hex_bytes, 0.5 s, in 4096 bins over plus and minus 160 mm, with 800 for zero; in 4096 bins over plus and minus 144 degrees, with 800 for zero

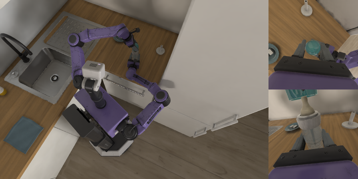R 26 1141 801, 15 14 98, 99 0 -15, 55. L 30 1022 797, 48 87 7, 13 0 -99, 50. Base. Camera 2112, 1 92 39, 100 -2 0

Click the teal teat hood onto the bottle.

80080080080080080077D7D980984480080080083C800800800
